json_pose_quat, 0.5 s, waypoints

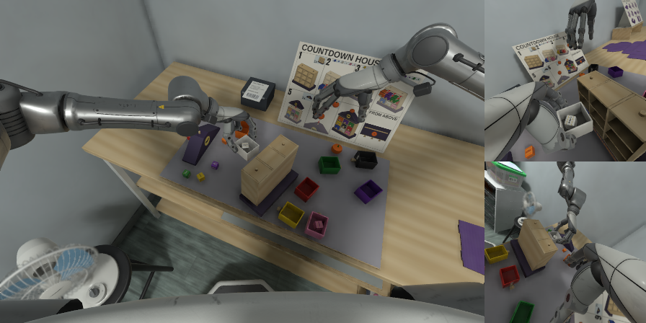R 573 -288 241, 0 0 -100, 26 96 0, 104, tips 9 -10 133, 25 112 135, 6 113 135, -11 113 131. L 566 -22 143, -29 -24 -93, -64 77 0, 45, tips 13 -20 134, 26 -80 135, 7 -80 135, -11 -47 60. Base. Head -2 55. Camera 128 -4 686, 56 -2 -83, -3 -100 0
{"right": {"position": [0.573, -0.288, 0.241], "rotation": [0.002, -0.133, -0.991, -0.001], "gripper": 0.104, "thumb": [0.009, -0.010, 0.133], "index": [0.025, 0.112, 0.135], "middle": [0.006, 0.113, 0.135], "ring": [-0.011, 0.113, 0.131]}, "left": {"position": [0.566, -0.022, 0.143], "rotation": [0.182, 0.333, -0.923, 0.065], "gripper": 0.045, "thumb": [0.013, -0.020, 0.134], "index": [0.026, -0.080, 0.135], "middle": [0.007, -0.080, 0.135], "ring": [-0.011, -0.047, 0.060]}, "base": [0.000, 0.000, 0.000], "head": [-0.034, 0.969]}

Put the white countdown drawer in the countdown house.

{"right": {"middle": [0.007, 0.113, 0.135]}, "left": {"position": [0.557, -0.030, 0.067], "rotation": [0.216, 0.331, -0.915, 0.076], "gripper": 0.029, "thumb": [0.014, -0.044, 0.129], "index": [0.025, -0.068, 0.133], "middle": [0.007, -0.069, 0.132]}}
